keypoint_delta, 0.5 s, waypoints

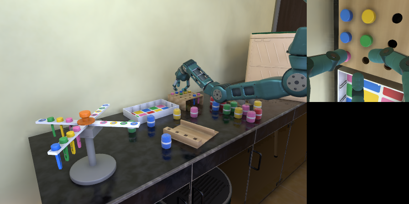R 164 344 1307, -13 88 46, 9 47 -88, 35, tips 0 -26 152, 22 13 153, -23 13 153. Base. Camera 475, -1 32 95, 100 4 0

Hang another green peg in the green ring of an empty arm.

R509500504513495508518501502t500501500i500500500m501500500 B500500501
